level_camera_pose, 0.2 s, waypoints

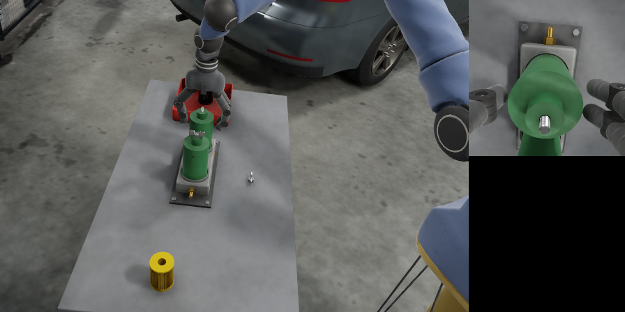R -16 774 1057, -1 100 1, 100 1 -4, 84, tips 0 -54 177, 15 52 178, -15 52 178. Base. Camera 928, 7 65 76, 99 -10 0
R496693514499600501600501496084t500500500i500500500m500500500 B500500500

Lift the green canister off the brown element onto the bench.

R496694514499600500600501496074t500508497i500491496m500491496
